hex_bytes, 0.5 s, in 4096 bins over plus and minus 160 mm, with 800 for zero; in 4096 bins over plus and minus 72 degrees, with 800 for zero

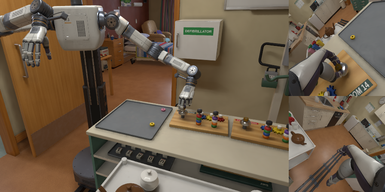R -429 192 867, 0 100 0, -4 0 -100, 96, tips 15 -12 123, 21 106 124, 4 106 125, -13 107 122, -28 104 102. L 221 555 1121, 0 100 1, 52 0 86, 25, tips 16 -26 124, 24 -66 125, 6 -66 125, -10 -43 56, -22 -42 51. Base. Camera 640, -1 39 92, 100 2 0

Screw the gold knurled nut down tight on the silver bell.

8008008008008008000008008008008008008008008008008008008008008008008057FE7FC80080129DB907FF8018008008008008007E880080281D8367FA81682D800800800
